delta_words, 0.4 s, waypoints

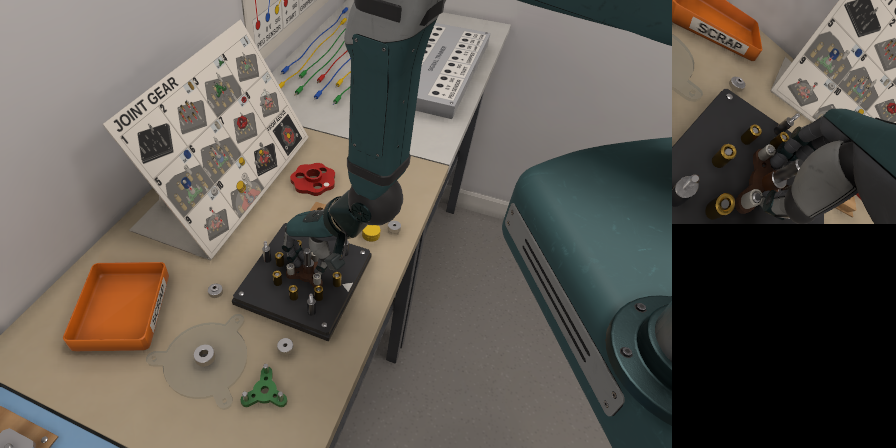R -43 683 568, 0 100 0, -81 0 59, 26, tips 15 26 125, 24 67 125, 6 67 125. Base. Camera 733, 0 72 70, 100 -1 0

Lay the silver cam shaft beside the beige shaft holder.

R right 0 close 11t500506500i500496500m500494500 B500500500
